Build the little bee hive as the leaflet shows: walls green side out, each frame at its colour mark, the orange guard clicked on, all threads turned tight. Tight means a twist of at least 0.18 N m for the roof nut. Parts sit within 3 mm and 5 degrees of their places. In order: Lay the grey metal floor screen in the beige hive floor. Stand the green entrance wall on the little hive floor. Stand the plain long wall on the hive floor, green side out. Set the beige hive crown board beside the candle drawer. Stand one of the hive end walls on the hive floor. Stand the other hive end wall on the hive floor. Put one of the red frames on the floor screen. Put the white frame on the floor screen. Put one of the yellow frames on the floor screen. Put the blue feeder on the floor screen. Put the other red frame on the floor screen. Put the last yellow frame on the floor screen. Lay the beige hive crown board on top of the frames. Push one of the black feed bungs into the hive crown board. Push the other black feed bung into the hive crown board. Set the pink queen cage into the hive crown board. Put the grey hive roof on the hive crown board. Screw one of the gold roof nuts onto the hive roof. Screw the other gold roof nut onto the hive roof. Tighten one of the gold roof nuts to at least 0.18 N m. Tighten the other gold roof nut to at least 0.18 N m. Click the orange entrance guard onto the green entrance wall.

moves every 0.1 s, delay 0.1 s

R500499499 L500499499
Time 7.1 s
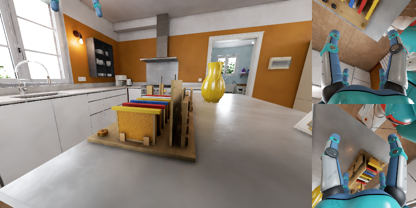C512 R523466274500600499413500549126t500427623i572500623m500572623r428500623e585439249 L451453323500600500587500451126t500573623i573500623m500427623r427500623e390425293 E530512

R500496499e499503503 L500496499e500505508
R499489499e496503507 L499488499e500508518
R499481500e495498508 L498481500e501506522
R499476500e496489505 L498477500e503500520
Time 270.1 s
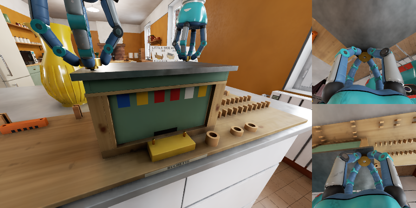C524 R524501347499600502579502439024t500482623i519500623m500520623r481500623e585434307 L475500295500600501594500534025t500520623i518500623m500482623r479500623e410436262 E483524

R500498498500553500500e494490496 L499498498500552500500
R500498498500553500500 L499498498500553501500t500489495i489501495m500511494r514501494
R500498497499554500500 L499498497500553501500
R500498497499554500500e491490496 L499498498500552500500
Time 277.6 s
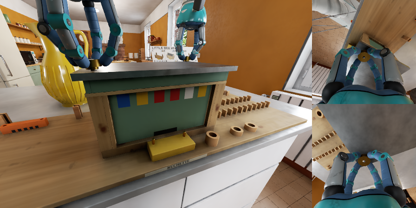C524 R524501347499600498436501577028t500480623i520500624m500521623r479500623e587445311 L475500295500600500400500492027t500520623i519500624m500479624r479500623e425414252 E483524

R500499499501502500500t500511495i486500493m500485493r513500494 L500499499500501500500t500489496i484500493m500513494r513500494
R500498499500511500500m500486494 L500499499500510500500
R501498499500523500500t500510496i487500494 L501498499500523500500
R500498499500537500500 L500498499500537500500
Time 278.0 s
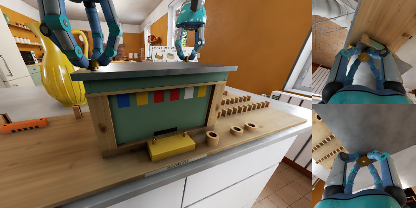C523 R524501347499600498445501584025t500482623i519500623m500520623r480500622e587445311 L474500295500600500400500503024t500518623i518500623m500480623r480500622e424415253 E483524

R501498499500548500500 L500499499500547500500
R501498499500553501500e500491497 L500499499500551500500
R501498499500554501500 L500498499500552500500t500492496i488500495m500510496r510500496
R501498499500554501500 L500498499500553499500t500493497i490500496m500508497r508500497e490512506
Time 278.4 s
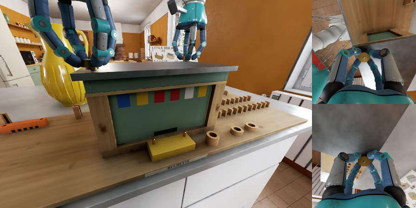C524 R524501347499600499513501599025t500482623i519500623m500520623r481500622e588443310 L475500295500600500425500566024t500518623i518500623m500480623r480500622e420420256 E483524

R501498499499554500500 L500498499500553499500m500509496r509500496
R501498499499554500500 L500498498501553500500r508500497
R501498499500554500500 L500499498501553500500i489500495r509500496
R501498499500554500500e497491497 L500499498500553500500
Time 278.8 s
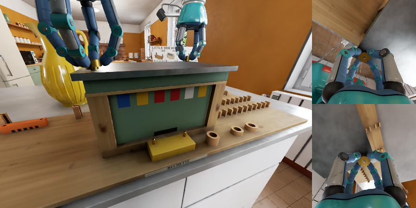C524 R524501347498600500580501559025t500482623i519500623m500519623r481500622e587440309 L475500295500600501495499600025t500518623i518500623m500480623r479500623e415426258 E483524

R501498499500554501500 L500498498499552500500t500491496i488500495m500510496r511500496
R501498498500554500500 L499498498500552500500t500490495i487500494m500511495r512500495
R501498498500553500500 L499498498500553500500m500512495r513500494
R500498498500554500500e495491497 L499498498500554500500e495511504
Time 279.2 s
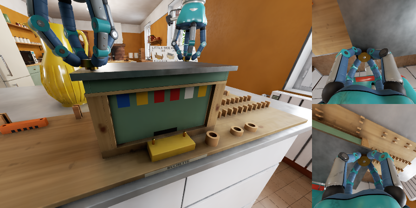C524 R524501347499600502599501484025t500481623i519500623m500519623r481500622e586437308 L475500295500600501566499575024t500518623i517500623m500481623r479500623e412432261 E483524

R500498498500555500500 L499498498500553500500m500511495
R500498498500554500500 L498498497500553500500i487501494r513501494
R500498498499554501500e494491497 L498498498500553500500
R500498498499554501500 L498498498500552501500
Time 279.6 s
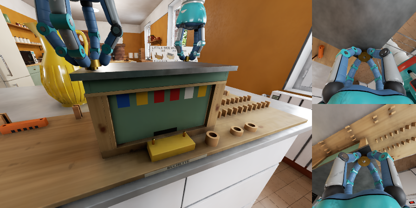C524 R524501347501600502557501418025t500481623i519500623m500519623r481500622e584434307 L475500295501600501600499505024t500519623i518500623m500481622r480500622e410437263 E483524

R500498498500554500500 L498498498500552501500
R500498498500553500500 L498498498500553500500i486501493r512501495e497509502
R499498498500554500500 L497498498500553500500
R499498498499554500500e491490496 L497498498500553500500i486501493r511501495
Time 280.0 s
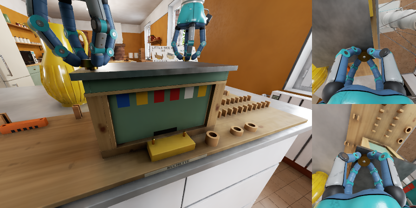C524 R524501347501600501480502402025t500481623i519500623m500519623r480500622e582430305 L475500295501600501574500432024t500519623i518500624m500481622r481500622e408442265 E483524

R499498498499554500500 L497498499500553501500i485501493r511501495
R499498498500554500500 L497498499500553501500i485502493r511502495
R499498498500554501500 L497498499500553501500i485502493r511502495
R499498498500554501500 L497498499500553500500t500489495i485502493r511502495e500507502
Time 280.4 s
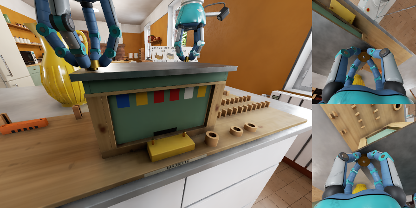C524 R524501347502600500415502447025t500481623i519500623m500519623r480500622e578426304 L475500295501600500504500400024t500519623i518500624m500481622r481500622e408447266 E483524

R499498498499552500500 L497498499500551500500i485502493r511502495
R499498498499543500500 L497498499500542500500i485502493r511502495
R499498498500531500500 L497498500500530501500i485502493r511502495
R499498498500516500500 L498498500500516501500i485502493r511502496
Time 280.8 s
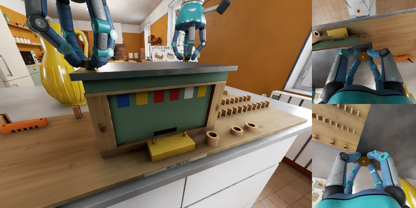C524 R524501347501600498401501513025t500482623i518500623m500519623r480500622e575423302 L475500294501600499440500420024t500518623i518500624m500480623r481500622e407451267 E483524

Li485502493r511502496
Rt500510495i488499495r512499495 Li485502493r511502496
Li485502493m501512495r511502495
Rt500508496i491499496m500490495r509499496 Lt500493497i488502495m500509496r508502496
Rt500503499i497500499m500496499r503500499 Lt500497499i496501499m500503499r503501499
Rt500499500i501500500m500501500r499500500 Lt500501500i501500500m500499500r499500500
Rt500498500i502500500m500502500r498500500 Lt500502500i502500500m500498500r498500500
Rt500497500i503500500m500503500r497500500 Lt500503500i503500500m500497500r496500500
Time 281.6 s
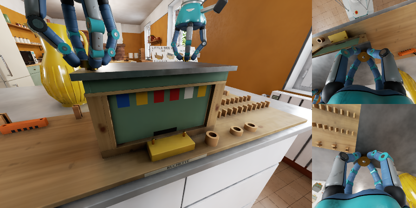C524 R524501347501600498403501523027t500481624i519500623m500520623r479500623e575422302 L475500295500600499433500426026t500519623i520500624m500479623r480500623e408451267 E483524

Rt500496500i504500500m500504500r496500500 Lt500504500i503500499m500496500r495500500
Rt500490500i509500500m500508500r491500500 Lt500509500i510500499m500490500r491500501
Rt500492500r493500500 Li509500498m500493500r493500500
Rr496500500 Lt500506500i506500499m500496500r495500500
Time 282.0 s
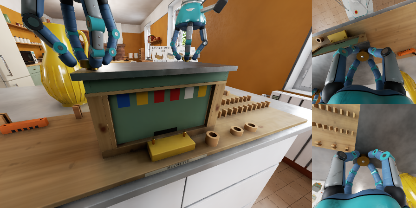C524 R524501347501600498402501522036t500475624i523500623m500524623r474500623e575422302 L475500295500600499433500425036t500524623i525500624m500475623r475500623e408451267 E483524

Li502500500
R501499500501499500500 L500499499500498500500
R501499500501489500500i501500500 L500499498501489500500i499500500
R500498499500476500500 L501499498501477500500
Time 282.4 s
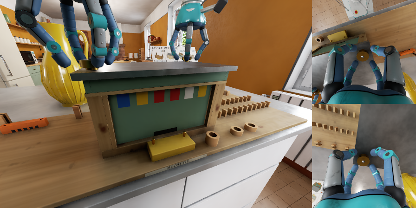C524 R524501347501600499402501521046t500470624i529500623m500529623r470500623e575422302 L475500295500600499434500425046t500529623i531500623m500470623r471500623e408451267 E483524

R500498498500462500500e504505503 L502499498500463500500
R500499499501451500500 L503499499500453500500
R500499498501446499500 L502499499500448500500e503489498
R501499499500445499500 L502499499500447500500
